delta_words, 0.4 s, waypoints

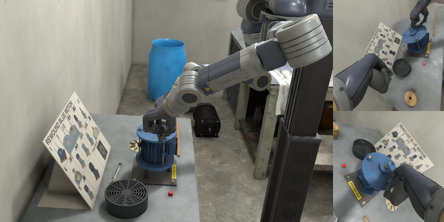R 30 706 1367, -4 100 -2, -89 -4 -45, 0, tips 18 35 106, 19 55 109, 7 45 64, -10 42 57, -22 41 52. L 13 574 1014, 0 100 0, 69 1 -72, 0, tips 21 -44 80, 17 -48 125, 6 -44 74, -10 -40 66, -22 -39 59. Base. Camera 898, 2 43 90, 100 -5 0

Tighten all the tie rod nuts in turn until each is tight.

R right 1 down 3 away 2 cw 12 open 1t503522486i505478483m500500499r499500500l500500500 L right 0t500500500i500500500m500500500r500500501l500500501 B500500500
